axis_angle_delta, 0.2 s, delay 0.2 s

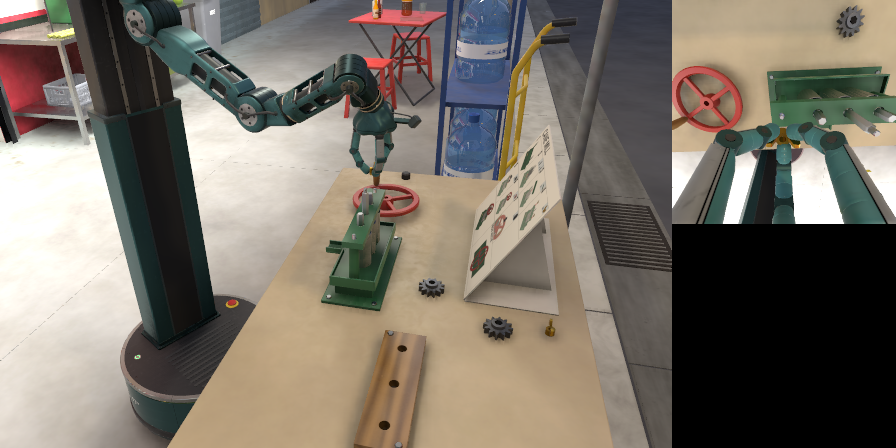R 594 216 213, 0 1 -100, -6 -100 -1, 13, tips 0 -15 152, 11 6 153, -15 9 153. Base. Camera 1344 -663 719, -62 61 -49, 72 70 -2

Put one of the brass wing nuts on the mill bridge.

position: 0.1 0.1 -0.1; rotation: -0.57 0.82 0.05 0.2; gripper: 0.0; thumb: 0.0 0.7 -0.3; index: -0.8 -0.2 -0.4; middle: 1.0 -0.6 -0.5
base: 0.1 0.0 0.0
